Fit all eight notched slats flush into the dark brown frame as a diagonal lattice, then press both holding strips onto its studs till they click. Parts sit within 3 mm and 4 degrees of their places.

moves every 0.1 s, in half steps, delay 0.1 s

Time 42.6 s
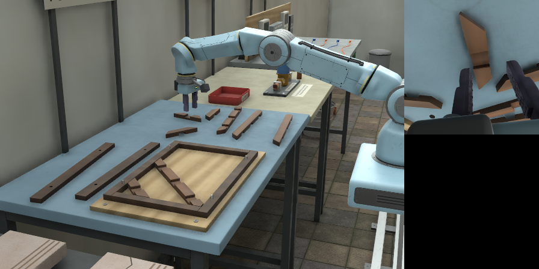C519 R485630676500600499557500582040e557569638

R499526498
R498524501
R500516500
R500508500
hold
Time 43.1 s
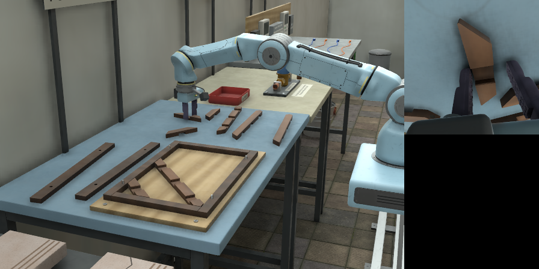C519 R485635676500600499557500582040e556571638

hold
R502500499500500500460
hold
R500500500
hold
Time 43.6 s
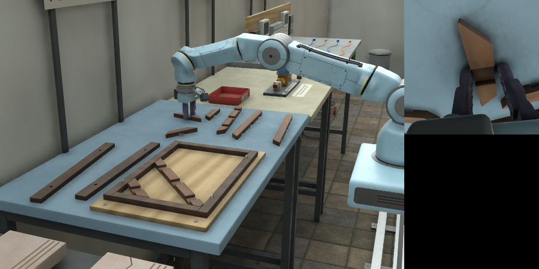C519 R485636676500600499557500582024e556571638

hold
hold
hold
hold
R500472500
R501446497
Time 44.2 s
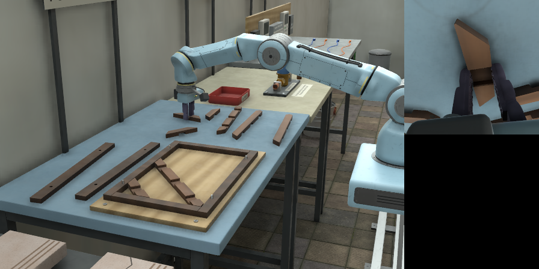C519 R485635676500600499557500582023e556571638

R505432482501504502500
R511440465500506500500
R517454442500508500500
R522474424500512500500
R527488409500514500500
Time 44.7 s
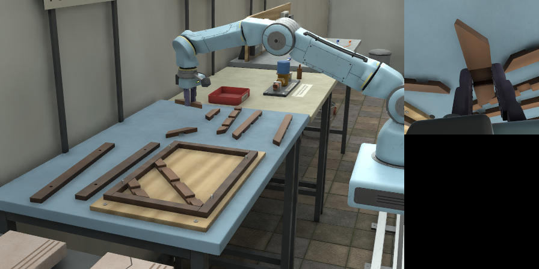C519 R488620666500600500561501579023e561552629

R530496395499516498500
R534500386499516498500
R534502383500516500500
R536500382500518500500
R534502383499518498500
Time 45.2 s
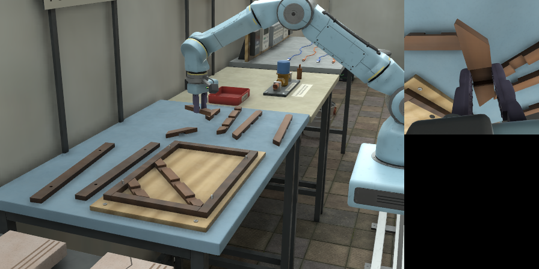C519 R497620636499600499573501569023e568534610

R533502384499518498500
R533502381500518500500
R534502383500516500500
R534502383500516500500
R534502386500516500500
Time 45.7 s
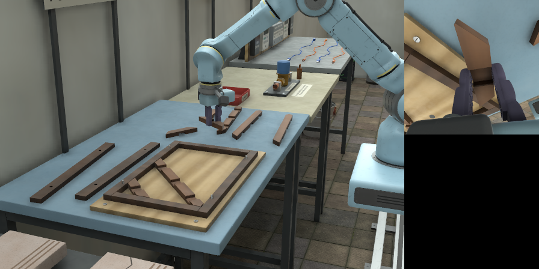C519 R507621603499600499583501555023e575525591

R533502391499516498500
R529504401499516498500
R524506416500512500500
R521512432500510500500
R514520448500508500500
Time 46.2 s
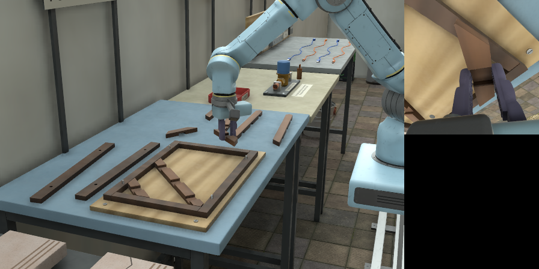C519 R515622576500600499590501543023e580523577

R508526469500504500500
R504524488
R501518497
R500510500
hold
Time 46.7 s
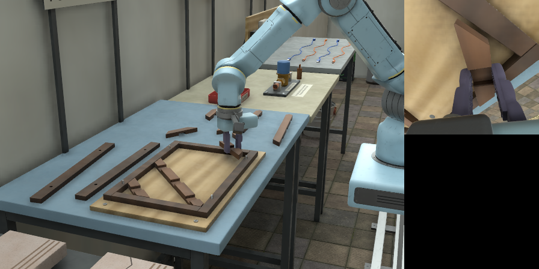C519 R517628570500600499591501540023e579525574

hold
hold
R498504501
R498508501498500501500
R498510501
R500510500
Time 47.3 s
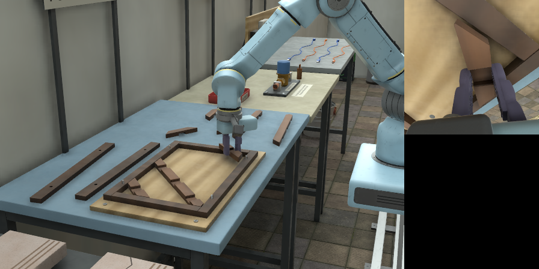C519 R516629570499600498591501540023e578525574

R500510500
R500510500
R500510500
R500510500
R500510500
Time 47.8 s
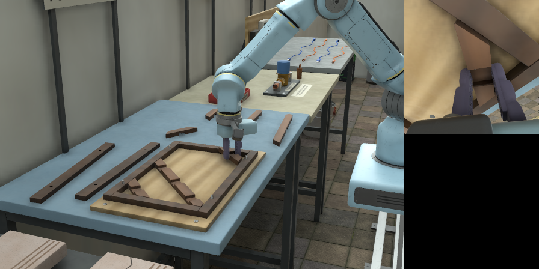C519 R516632570499600498591501541023e577527574

R500510500
R500508500
hold
hold
R500500500
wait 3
R500500500500500500510
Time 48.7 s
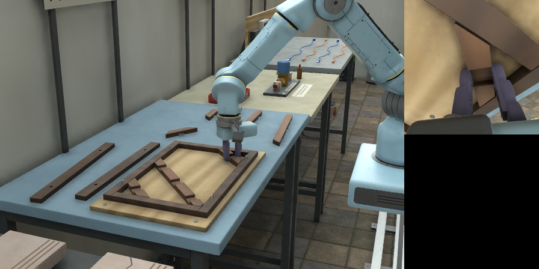C519 R516633570499600498591501540023e576527574

R500500500500500500509
hold
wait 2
R497500499
R496494498
R496482498
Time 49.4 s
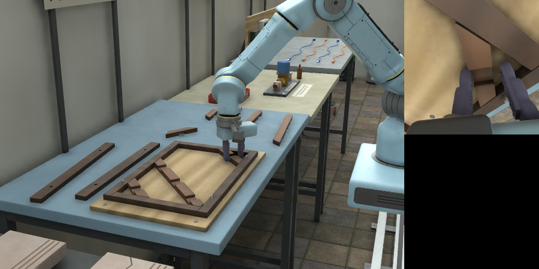C519 R516633570499600498591501540032e576527574

R497468502500502500500
R500458512
R502456529500506500508
R503464567500512500500
R505478601500518500500
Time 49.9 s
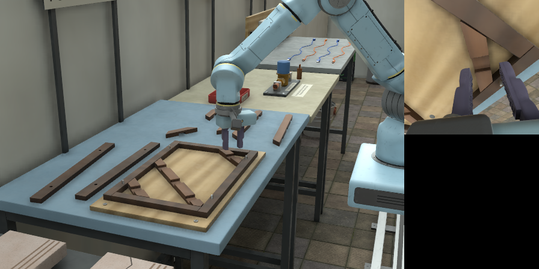C519 R516623575499600498593501537039e581522578

R507488622500522500500
R509496625500522500500
R508500631500522500500
R508500628500522500500
R508500631502524499500
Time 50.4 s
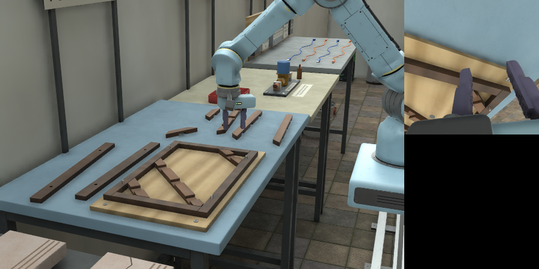C519 R518621609499600498598501517040e580521593

R507500629502524499500
R508502631500524500500
R509502629500522500500
R509500629500522500500
R509500625502522499500
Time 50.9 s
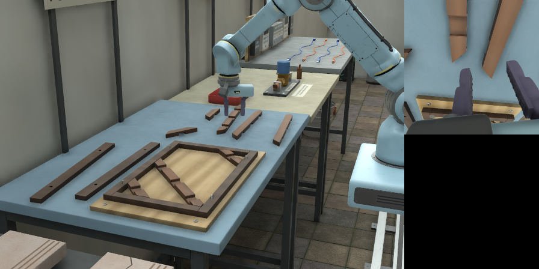C519 R520621645499600499600501495040e576525610

R508502623502522499500
R506504613500520500500
R505506594501518502500
R503510572501514502500
R502514548500508500500
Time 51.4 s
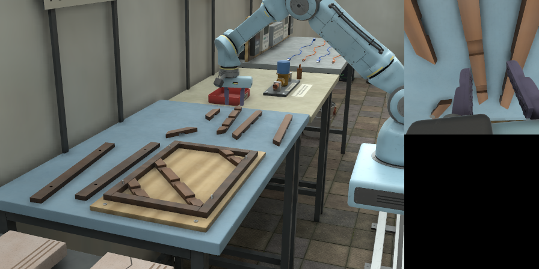C519 R522622674499600500597501476040e573534625

R503516527500504500500
R501508509
hold
R500500500
hold
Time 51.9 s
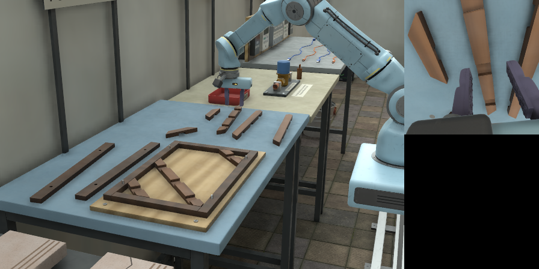C519 R522624680499600499596501474040e572536628

R500506500
R500522500
R500534500
R500536500500502500500
R500532500
R500526500
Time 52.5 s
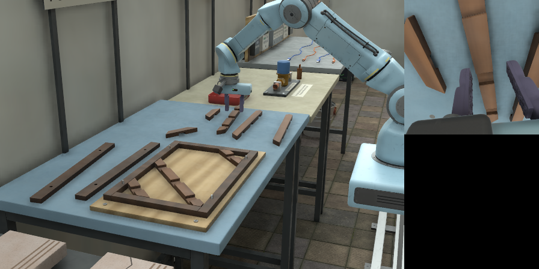C519 R522631680499600500596501473040e569539629

R500520500
R500512500
R500508500
hold
hold
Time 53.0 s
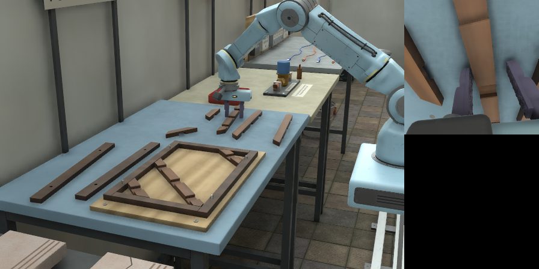C519 R522636680499600500596501473040e569541630

R500500500500500500460
hold
hold
hold
hold
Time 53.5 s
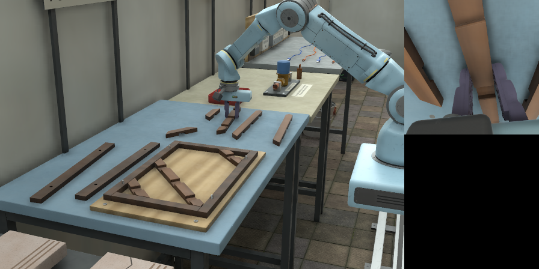C519 R522636680499600500596501473024e569541630

hold
hold
hold
R500472500
R500444496
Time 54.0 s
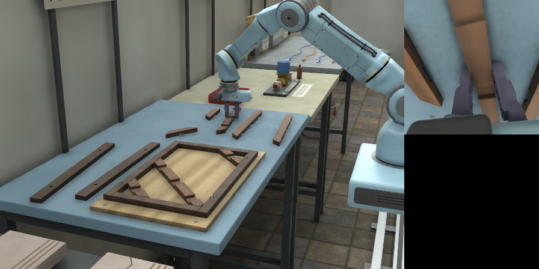C519 R522633680499600500596501473023e569539629

R494432480500496500500
R486438456500492500500
R478456424500486500500
R471476395499482498500
R466490380499480498500
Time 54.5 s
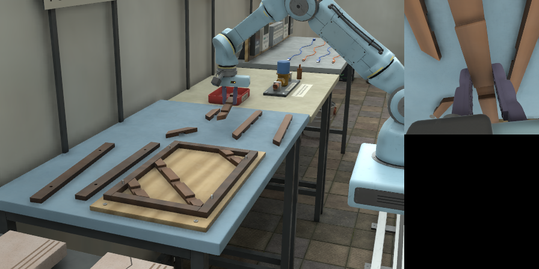C519 R518620664499600499598501482023e573531618

R466498377500480500500
R466502377500480500500
R463502376500478500500
R463502376500478500500
R465502375500478500500
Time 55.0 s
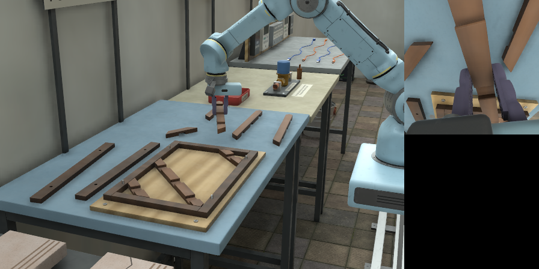C519 R508620630500600500600500502023e572528601

R465502375500478500500
R465502378500480500500
R466502380497480499500
R466502380497478499500
R467502381500480500500
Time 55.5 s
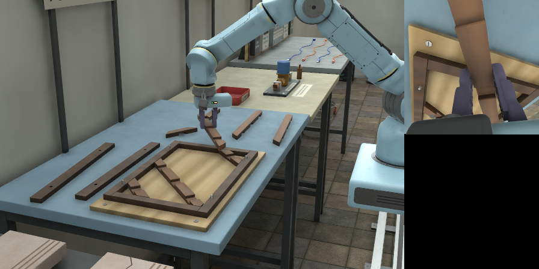C519 R498620596500600499597500523023e569531586

R469504385500482500500
R472504401500482500500
R477508420498484501500
R482516438498490501500
R488522455500492500500
